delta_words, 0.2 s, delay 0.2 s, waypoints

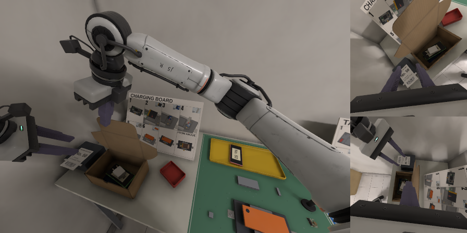R -225 229 300, -43 89 16, 35 0 94, 0. L -385 334 293, 18 85 50, 61 31 -73, 52. Base. Head -18 35. Camera 1383, 0 57 82, 100 0 0

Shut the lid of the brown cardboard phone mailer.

R right 18 up 5 away 46 ccw 2 tipleft 1 L right 0 cw 1 tipright 1 B500500500 E505500
